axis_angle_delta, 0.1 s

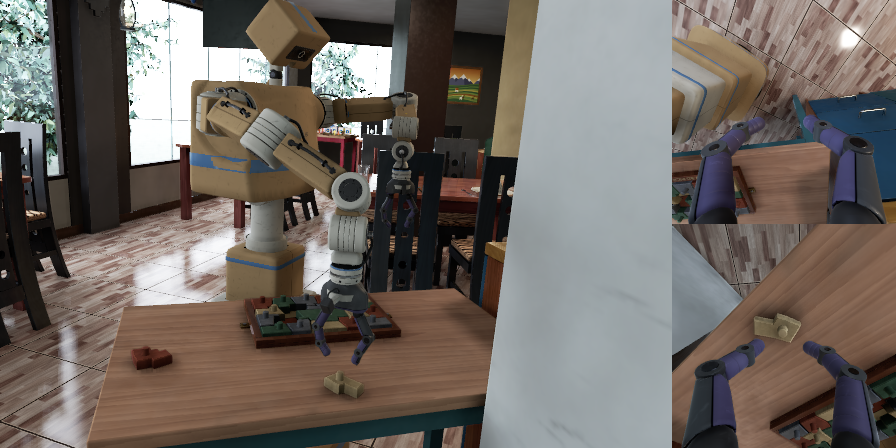R 460 -478 793, -1 1 -100, -100 5 1, 45, tips 0 -31 146, 0 30 147. L 331 270 879, 1 1 -100, 82 57 1, 45, tips 0 31 146, 0 -30 146. Base. Camera 797 -1315 1261, -39 89 -23, 91 41 5

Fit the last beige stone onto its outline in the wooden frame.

right position: 0.2 -0.2 -0.4; rotation: -0.35 -0.15 0.92 1.0; gripper: 4.5; thumb: 0.0 -0.1 0.0; index: 0.0 0.0 0.0
left position: 0.0 0.0 0.0; rotation: -0.97 0.22 -0.09 0.1; gripper: 4.5; thumb: 0.0 0.0 0.0; index: 0.0 0.0 0.0
base: 0.0 0.0 0.0
